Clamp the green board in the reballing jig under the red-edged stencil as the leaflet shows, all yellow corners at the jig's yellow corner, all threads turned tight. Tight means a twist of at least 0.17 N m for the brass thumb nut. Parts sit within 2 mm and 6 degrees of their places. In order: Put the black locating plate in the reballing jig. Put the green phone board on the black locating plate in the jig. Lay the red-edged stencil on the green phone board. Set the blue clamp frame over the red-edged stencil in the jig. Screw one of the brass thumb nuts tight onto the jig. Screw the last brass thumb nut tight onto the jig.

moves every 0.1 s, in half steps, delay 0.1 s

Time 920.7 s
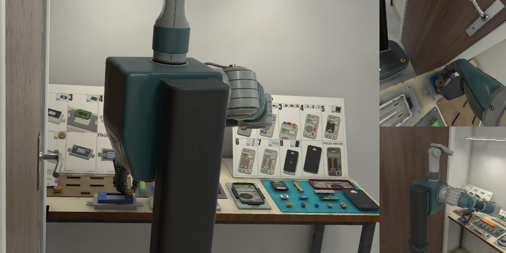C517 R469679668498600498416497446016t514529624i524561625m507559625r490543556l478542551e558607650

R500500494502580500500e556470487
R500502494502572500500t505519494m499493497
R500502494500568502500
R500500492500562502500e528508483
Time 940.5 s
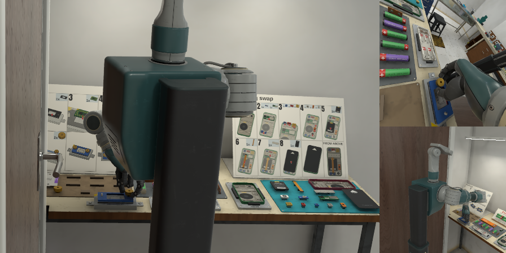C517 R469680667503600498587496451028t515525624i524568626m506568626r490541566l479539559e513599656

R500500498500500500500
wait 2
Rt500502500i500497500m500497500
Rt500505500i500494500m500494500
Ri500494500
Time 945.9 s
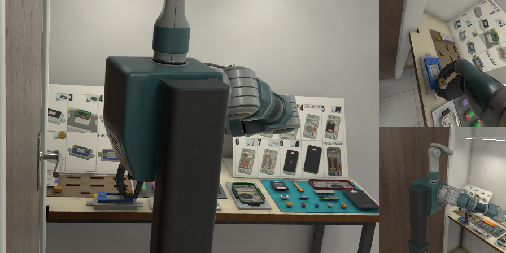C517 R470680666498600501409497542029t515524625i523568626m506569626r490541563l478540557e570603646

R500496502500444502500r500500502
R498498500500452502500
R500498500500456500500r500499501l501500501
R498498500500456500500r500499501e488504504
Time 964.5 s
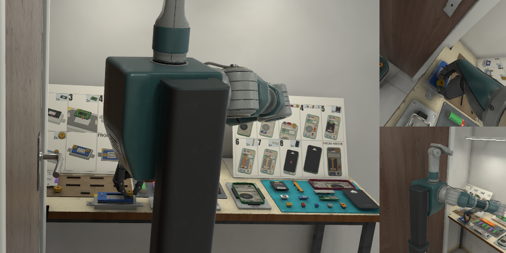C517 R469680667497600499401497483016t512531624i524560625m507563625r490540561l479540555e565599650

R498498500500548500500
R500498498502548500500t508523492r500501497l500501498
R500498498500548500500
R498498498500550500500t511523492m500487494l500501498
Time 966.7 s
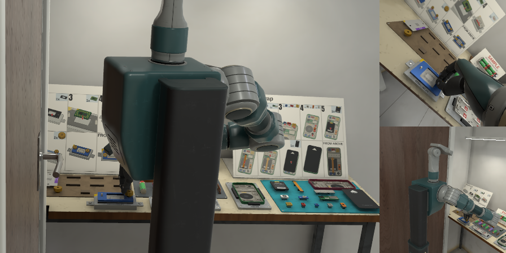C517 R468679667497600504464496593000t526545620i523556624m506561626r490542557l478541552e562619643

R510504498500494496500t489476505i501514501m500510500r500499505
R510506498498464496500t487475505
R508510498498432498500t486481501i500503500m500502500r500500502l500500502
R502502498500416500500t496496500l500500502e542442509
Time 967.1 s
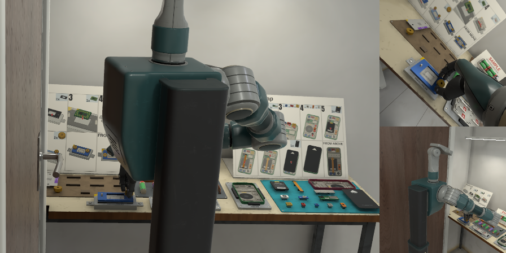C517 R470680668498600503449497586035t515521625i524570625m506571625r490541563l479539558e567615642

R498500494500412500500t501503500r500500502
R496498496498418502500t504506500r500500502
R498498498498426502500r500499501e497428528
R500496500500446502500r500499501e483432530
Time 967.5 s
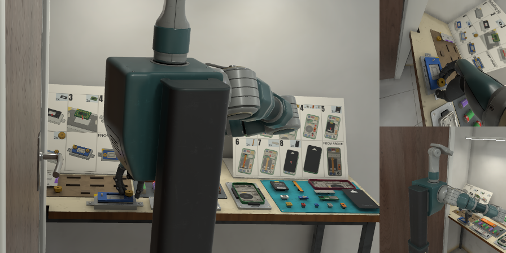C517 R469681667498600501409497541034t514522625i524570625m506570625r490541565l479539560e569602647

R500496502500474502500
Rt500501500
hold
hold
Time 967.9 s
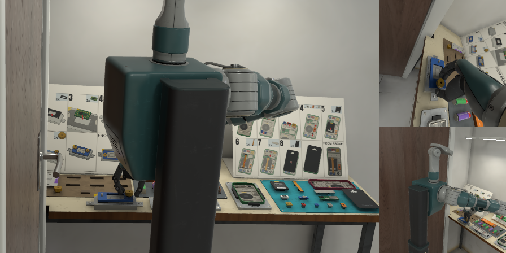C517 R469680667497600501403497524033t515523624i524570625m506570625r490540566l479539560e567597650

hold
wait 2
R498498496t500505500i500496500m500495500
R498496496
Rt500505500i500496500m500495500
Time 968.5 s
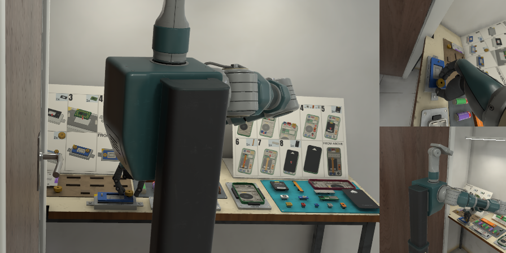C517 R469680667497600501403497524026t515527624i524567625m506567625r490540566l479539560e567597650

Rt500505500i500496500m500495500
Rt500499500i500496500m500495500
Rt500499500i500496500m500495500
Ri500496500m500501500
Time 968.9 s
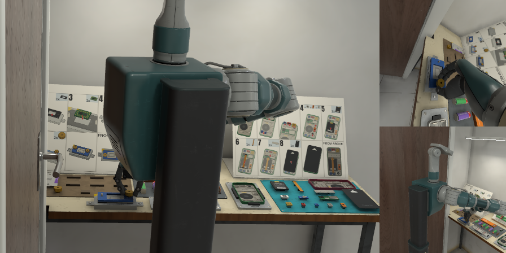C517 R469680667497600501403497524021t515527625i524563625m506562626r490540566l479539560e567597650

Ri500495500
Rt500503499i499500500m500498499
R500500496500504500500t501511497i499497498m500493498r500500499l500500499
R500500496500520500500t501516496i499494498m500491497r500500497l500500497
R500500496500540500500t501513497m499493498l501500497
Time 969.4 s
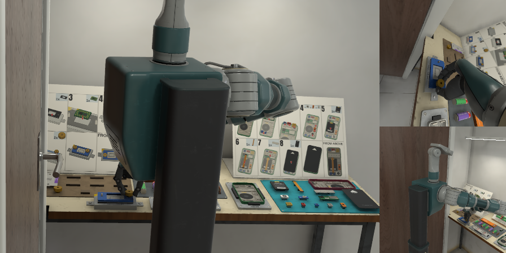C517 R469680667497600501404497527019t515528624i523562625m507562625r490540565l479539559e568598649

R498498496500550500500t501515496i499493498m499492497r500500497
R498498496502552498500t503516495i499492497m499491496r500500497l501501497
R498498498502552498500t505518494i498491497m500489495
R498498498502552500500t507520494i498491497m500487495r500500497l500500498
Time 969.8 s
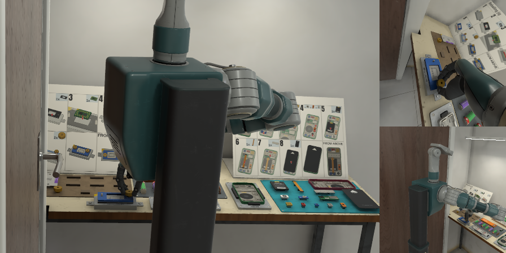C517 R469680667498600502419497559016t511530624i524560625m506562626r491540561l479540555e569608645

R500498498502552500500t509523493i498491497m499486494r500500497l500500498
R500498500502552500500l500500498e474528499
R500498500500554498500t513523493m498485493r499501498l500501498
R498498498500550500500t513523492i497490496l500501498
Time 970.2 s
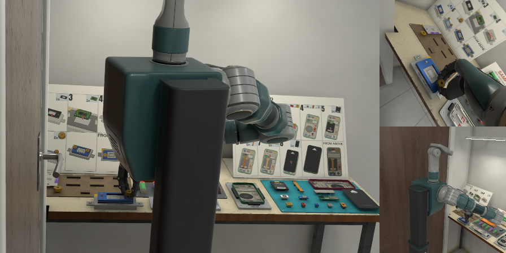C517 R469680668498600503447496585015t509531624i525560625m506560625r491540558l479540553e564615644

R496498494500530500500t513522492i497488495m500489495r500501499
hold
Rt514522492i497486495m500491496r500501499l500501499
R494498494500500500500
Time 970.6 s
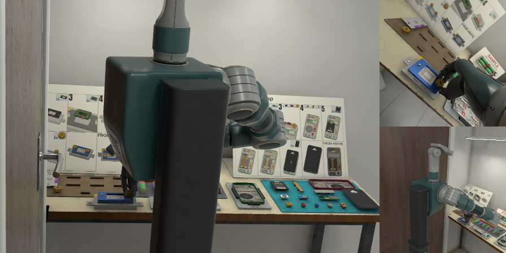C517 R470680668499600503464496593015t511531624i525562625m506559624r490541557l479541551e562618643

hold
Rt508517495i497490497m500493497r500501499
R494500496t502506499i499497499m500498499r500501500
R494500496500498500500t499500500i500501500m501500500r500500501
Rt500499500i500501500m500501500r500499501
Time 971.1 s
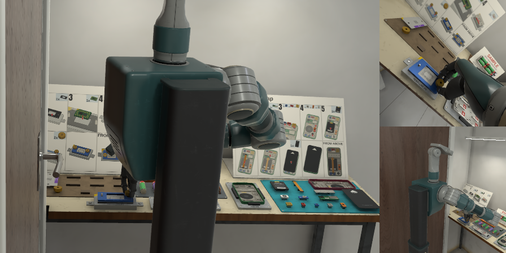C517 R469680668499600503464496593017t512529624i525562625m505560625r490542556l478542551e562618644

R496500496500490500500t501499500i500502500m500501500
R496500496498454500500t501498500i500503500m500502500
R496500494498416500500t501495500i500506500m500507500r500500501l500499501e546444507
R500500496500404500500t502494500i499506500m501510500r500500503l501498503
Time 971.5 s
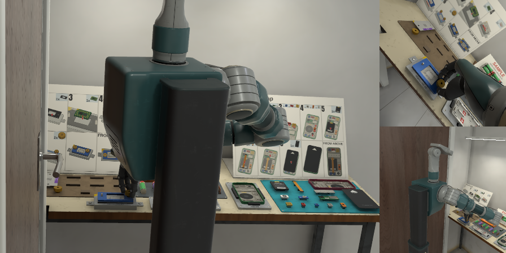C517 R469680667499600502437497577024t513526624i525566625m505564625r490541557l478542551e566612644

R502500496498408502500t502497500m501509500r500499504l501498506
R500498498498420502500i499502500m501504500l500500504
R498496500500438504500t501501500m501500500r500499505l500499502e491434526
R498496500500450504500l500500502
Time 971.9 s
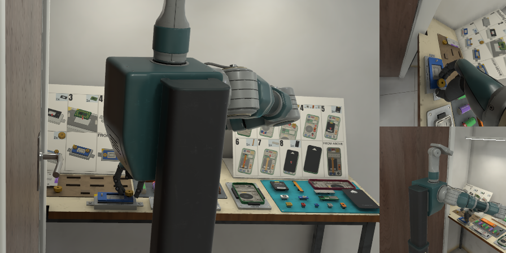C517 R469680667497600501405497530033t515523624i524570625m506572625r491540562l478540556e568599649

R500498500500454502500m500499500r499501503
R500498500500456500500r500500502l500500502
R498498500500452500500l500500502e488514502
R496498496500446500500r500500501e498550490
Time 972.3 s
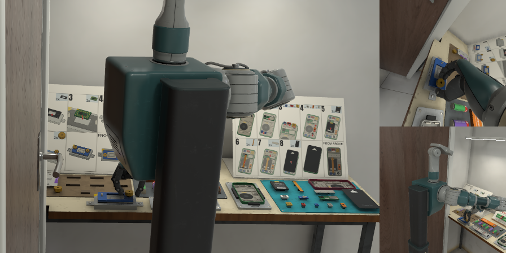C517 R469680668497600500400497496032t515523624i524570625m506571625r490540566l478540558e564593652

R498498494498444500500e496562486
R498498496498446500500l501499501e484556490
R498498498500466502500
hold
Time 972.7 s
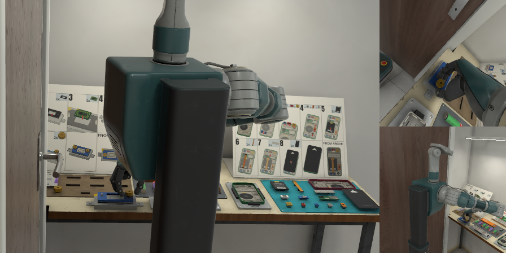C517 R469680667496600498408496462032t515523624i524570625m506571625r490540566l479539560e562604650

R500500498500498500500
hold
hold
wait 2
R500498496t500505500i500495500m500495500
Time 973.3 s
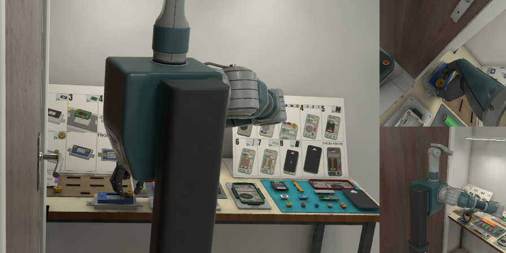C517 R469680667496600498408496461032t515523624i524570625m506571625r490540566l479539560e561604650

R502498496
Rt500505500i500495500m500495500
Rt500504500i500495500m500495500
Rt500499500i500495500m500495500
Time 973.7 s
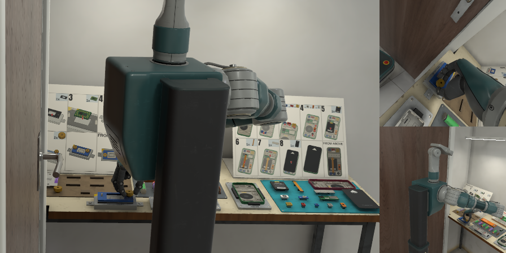C517 R469680667496600498408496461022t515528625i524564625m506564625r490540566l479539560e562604650

Rt500499500i500495500m500495500
Rt501505499i499498499m500498499
Rt502516496i499495498m500496498r500500498l500500498
Rt503524493i498491497m500492496r500500497l500500497
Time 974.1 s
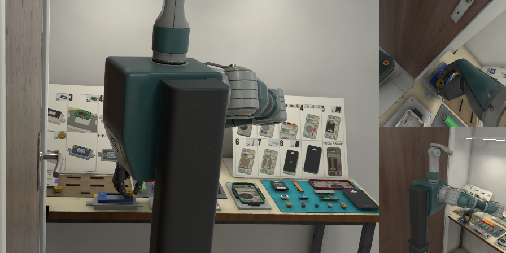C517 R469680667496600498408496461019t515528624i524562625m506562625r490540566l479539560e562604650

R500498496500504500500t503525491i498488496m499490495l501500497
R498498496500520500500i498487496m499489495r500500497l501501497
R498498496502538498500t503524492m499488495r500500497
R498498496502546498500t504524492l500500498
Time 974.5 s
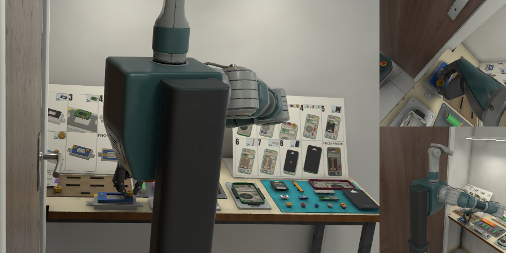C517 R469680667497600499403497474016t512530624i524561625m506562625r490540562l479540556e564602649

R498500496500548500500t506524492r500500497l500500498
R498500498500548500500t506517495i498492497m500492497l500500498
R498498498500548500500t507517495r500501497l500501498
R498498496500548500500t507519494i498492497m500491496l500501498
